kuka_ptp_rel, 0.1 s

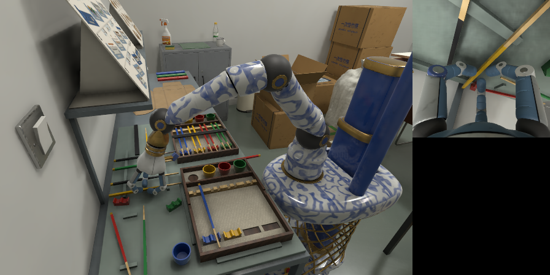R joints -14 37 -21 85 25 42 -106, 668 13 27, 34 6 -94, 0 100 6, 18, tips 0 -18 133, 15 9 132, -14 9 132. Torso joints 418. Base. Camera 606 573 569, -21 -81 -54, -97 26 0

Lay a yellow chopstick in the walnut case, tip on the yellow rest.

PTP_REL {A1 0.04, A2 0.09, A3 0.09, A4 0.13, A5 0.05, A6 -0.23, A7 -0.06}
